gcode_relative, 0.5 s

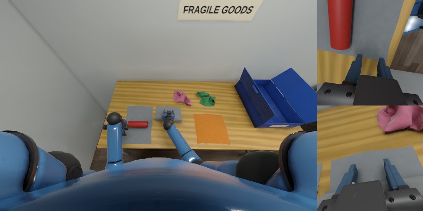R 557 -88 37, 82 -8 -57, -9 -100 1, 60. L 348 247 106, 0 1 -100, -100 1 0, 36. Base. Head 0 58. Camera 98 0 866, 53 0 -85, 0 -100 0

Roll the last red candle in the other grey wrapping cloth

T1 G91 G1 X-3.0 Y-0.5 Z35.6 A0.4 B0.1 C0.2 S59.9
